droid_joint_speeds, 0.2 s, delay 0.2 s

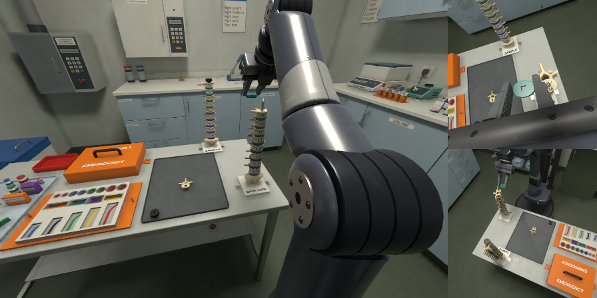R joints 12 14 39 8 88 -9, 541 -67 412, 63 1 -77, 1 -100 -1, 34. Torso joints 232. Base. Head -12 32. Camera 28 134 540, 83 -18 -53, -21 -98 0

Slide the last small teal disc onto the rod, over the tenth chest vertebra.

[0.11, 0.03, -0.02, 0.07, 0.01, -0.08, 0.78, 0.000, 0.000, 0.000, 0.00, 0.00, 0.00]
